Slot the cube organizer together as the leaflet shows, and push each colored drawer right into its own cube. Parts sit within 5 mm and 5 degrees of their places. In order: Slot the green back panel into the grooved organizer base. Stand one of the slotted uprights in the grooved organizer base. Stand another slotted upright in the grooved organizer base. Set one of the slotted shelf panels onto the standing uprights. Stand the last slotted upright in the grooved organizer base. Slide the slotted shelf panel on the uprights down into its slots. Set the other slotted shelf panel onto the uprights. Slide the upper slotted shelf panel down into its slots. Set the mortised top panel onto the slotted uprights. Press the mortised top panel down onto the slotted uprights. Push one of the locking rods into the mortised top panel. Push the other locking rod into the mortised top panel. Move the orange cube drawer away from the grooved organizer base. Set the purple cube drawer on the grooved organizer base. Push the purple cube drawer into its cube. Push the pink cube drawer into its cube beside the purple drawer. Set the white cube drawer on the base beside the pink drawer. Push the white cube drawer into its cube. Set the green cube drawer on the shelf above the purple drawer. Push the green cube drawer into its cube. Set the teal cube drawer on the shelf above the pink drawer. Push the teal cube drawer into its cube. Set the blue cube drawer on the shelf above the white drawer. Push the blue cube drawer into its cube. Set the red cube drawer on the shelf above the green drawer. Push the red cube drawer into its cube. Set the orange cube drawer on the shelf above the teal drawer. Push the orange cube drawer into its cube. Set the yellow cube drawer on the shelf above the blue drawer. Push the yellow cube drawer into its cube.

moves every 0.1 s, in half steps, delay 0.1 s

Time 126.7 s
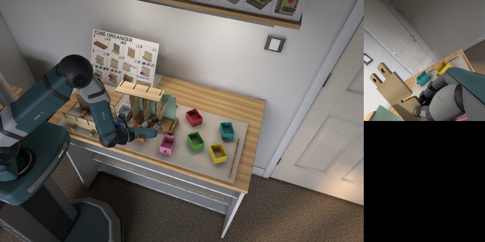C549 R485728448537518591591513460000t516539624i521555625m505554625e432632408

R557538567501492473500
R536526545501496486500
R512510517499498494500
hold
hold
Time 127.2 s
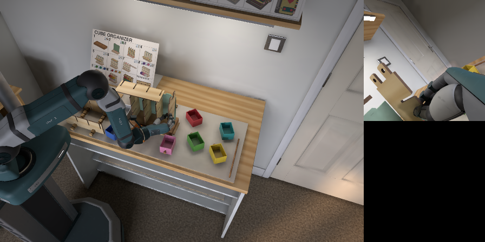C549 R494734459536513593593497464000t516539624i521555625m505554625e435644412

B501500500
B507500500
B516500500
B519500500
B512500499
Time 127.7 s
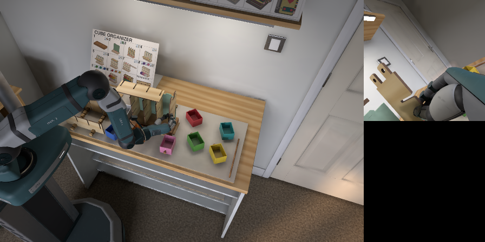C549 R498734457536513592593497464000t516539624i521555625m505554625e440644410

hold
hold
hold
hold
hold
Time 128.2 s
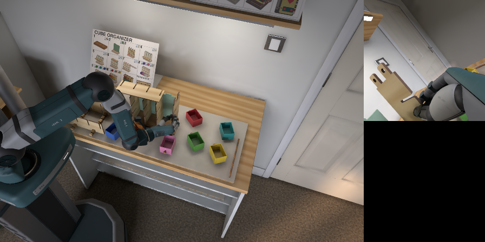C549 R500734456536513592593497464000t516539624i521555625m505554625e441644410

hold
R500500500
hold
hold
hold
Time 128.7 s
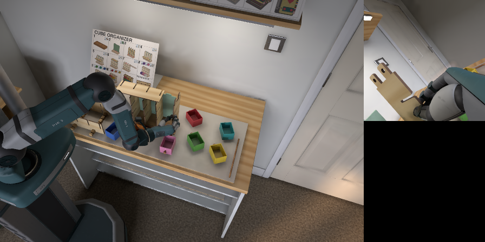C549 R500734456536513592593497464000t516539624i521555625m505554625e441644410

R489502507502498497500
R479506514505496494500
R475508519503494492500
R477506517503494492500
R484502511
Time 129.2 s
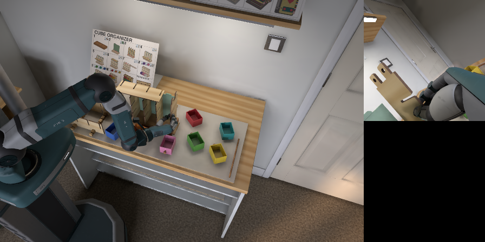C549 R496735459534509594594493467000t516539624i521555625m505554625e440648413

hold
hold
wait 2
R500500500t501511496m500496498
R500502503
R504504505
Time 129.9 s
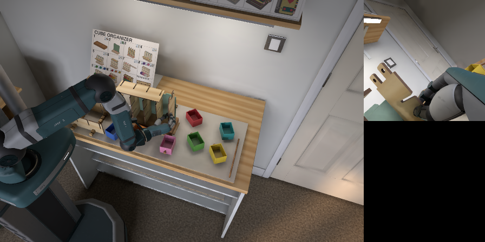C549 R495735460533508594594493468000t516539624i521555625m504554625e440649413

R504506505
R502506507
R502508504
R500508503
R500510500500500500500
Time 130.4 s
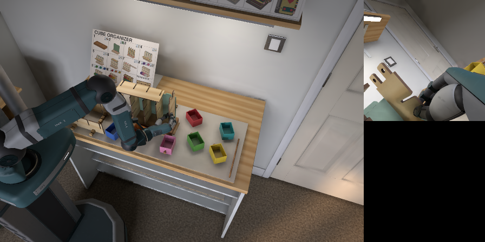C549 R496737462532508594595493468000t516539624i521555625m504554625e440650414

R500510500
R500512500
R500510500
R500510500
R498510499
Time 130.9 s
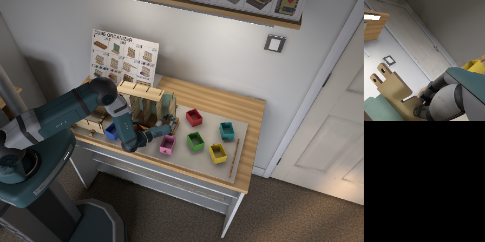C549 R496740462532508594595493468000t516539624i521555625m504554625e441654414

R498512499
R501510498
R501510498
R500510500
hold
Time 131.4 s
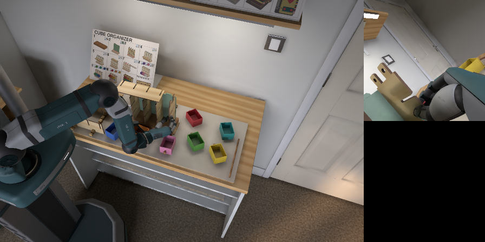C549 R496743462532508594595493468000t516539624i521555625m504554625e441656414

hold
R500502500
hold
Rt500509498i500494498m500497499
Rt500503499i500498499m500499499
Rt500499500i500501500m500501500
Rt500497500i500503500m500503500
Rt500495500i500505500m500505500
Rt499492500i500508500m500508500
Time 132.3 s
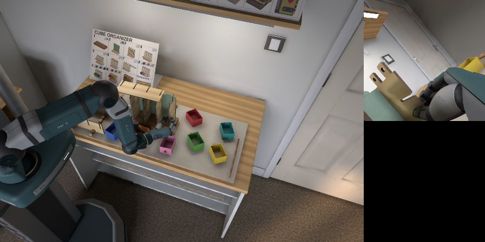C549 R496743462532508594595493468005t516537625i521557625m504556625e441657414

Rt499494500i500506500
Ri500503500
Rt500499500
hold
R498500496
R491500473500504500500
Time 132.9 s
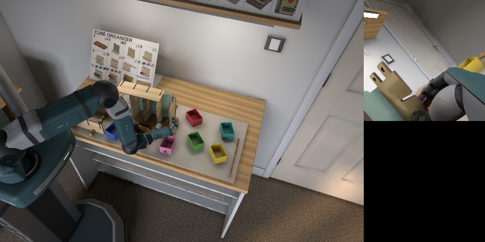C549 R496743462532508594595493468018t515530625i521563625m504563625e442657414

R482500451500506500500
R485498461
hold
hold
hold
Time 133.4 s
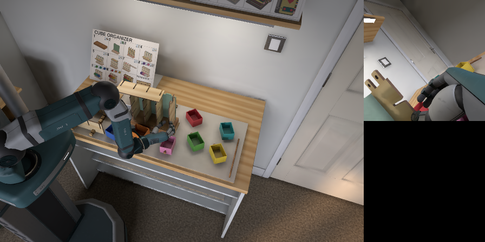C549 R493743455535508593594493466018t515530625i521563625m504563625e443656412

hold
B502500494
B504500483
B507500470
R502500497 B510500458
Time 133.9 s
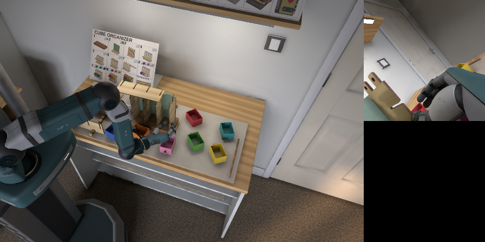C549 R497743450538508592593493463018t515530625i521563625m504563625e446656408

R501500496 B513499447
B516499438
R502500497500500500500 B518499431
R501500498 B519499426
B519499421
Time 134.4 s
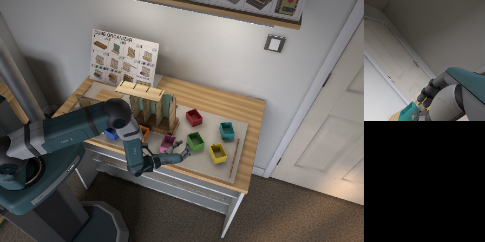C549 R518743415557508582582492444018t515530625i521563625m504563625e459656383

B520498420
B520498420
B519499424
B518499429
B517499434
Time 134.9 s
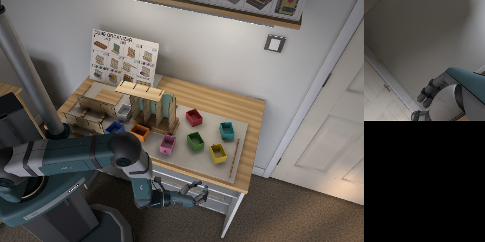C549 R532744363578508562563493423018t515530625i521563625m504563625e467656349

B515499441
B512499450
B509499463
R499498502 B507500475
R500500503 B504500487
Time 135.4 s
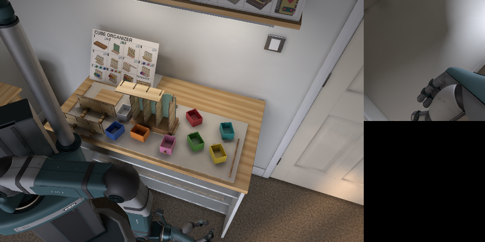C549 R533743328588508547548493412018t515530625i521563625m504563625e468656329

R500500503 B502500499
B503500512
B506500525
B509500538
R502500501 B512500549
